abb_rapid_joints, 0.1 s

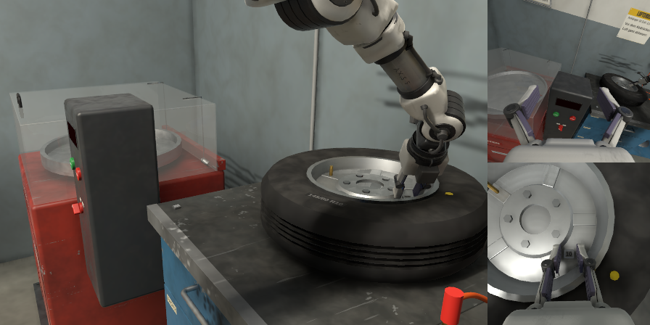R joints 80 46 37 58 -42 80, 594 -690 124, 53 11 -84, 21 -98 0, 27. L joints 127 51 113 96 -59 11, 583 329 400, 77 -63 -7, -61 -77 19, 96. Torso joints 805. Camera -299 -595 471, 91 26 -32, 27 -96 0
T_ROB_R: MoveAbsJ [79.9,46.4,36.7,57.9,-41.9,79.9], vmax, fine, tool0;
T_ROB_R: g_MoveTo 27.3;
T_ROB_L: MoveAbsJ [126.5,50.6,112.8,95.7,-58.5,10.6], vmax, fine, tool0;
T_ROB_L: g_MoveTo 96.0;
Set_torso [804.8];

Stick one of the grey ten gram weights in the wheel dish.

T_ROB_R: MoveAbsJ [80.2,46.4,37.0,57.7,-41.8,79.9], vmax, fine, tool0;
T_ROB_R: g_MoveTo 31.8;
T_ROB_L: MoveAbsJ [126.7,50.7,112.9,95.6,-58.5,10.6], vmax, fine, tool0;
